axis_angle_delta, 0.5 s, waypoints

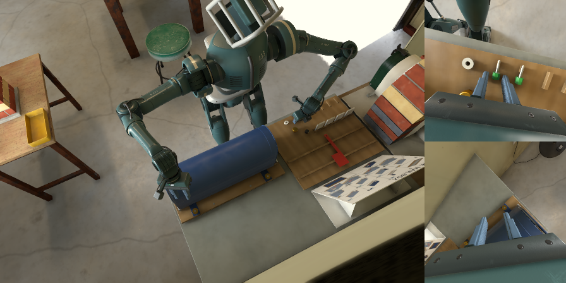R 473 -473 1067, 29 0 -96, -53 -83 -16, 36. L 260 246 772, -22 0 -97, 1 100 0, 29. Base. Camera 825 -420 2023, -47 13 -87, 42 90 -9

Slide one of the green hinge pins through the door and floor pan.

left position: 0.0 0.0 0.1; rotation: -0.45 -0.64 0.62 0.1; gripper: 0.9
base: 0.0 0.0 0.0
